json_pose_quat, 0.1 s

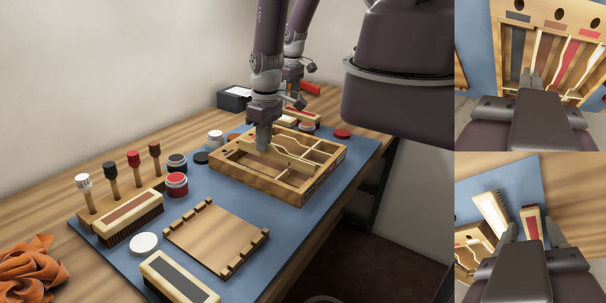R 485 -343 895, 1 0 -100, -7 -100 0, 62. L 367 -7 892, -1 0 -100, 1 -100 0, 5. Base. Camera -7 579 1276, 56 -66 -50, -77 -64 -2
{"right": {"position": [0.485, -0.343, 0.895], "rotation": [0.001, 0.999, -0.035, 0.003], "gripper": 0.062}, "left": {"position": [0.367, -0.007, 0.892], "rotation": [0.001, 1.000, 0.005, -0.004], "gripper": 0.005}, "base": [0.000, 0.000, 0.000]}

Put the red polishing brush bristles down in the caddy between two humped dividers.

{"right": {"position": [0.484, -0.342, 0.895]}, "left": {"position": [0.367, -0.004, 0.890], "rotation": [-0.002, 1.000, 0.005, -0.008], "gripper": 0.000}}
